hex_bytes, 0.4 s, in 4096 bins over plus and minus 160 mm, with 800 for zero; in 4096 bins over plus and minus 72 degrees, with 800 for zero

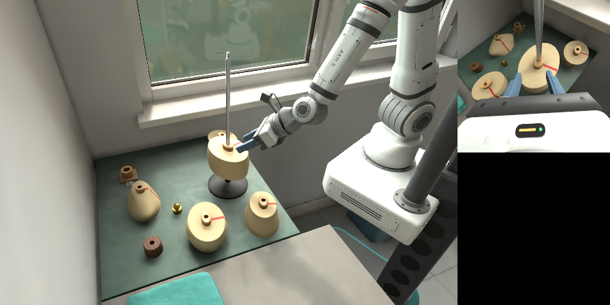R 48 514 706, -69 66 29, 39 0 92, 51. Base. Camera 721, 0 61 79, 100 0 0

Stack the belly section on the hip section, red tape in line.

64467B7426AC81493688F800800800
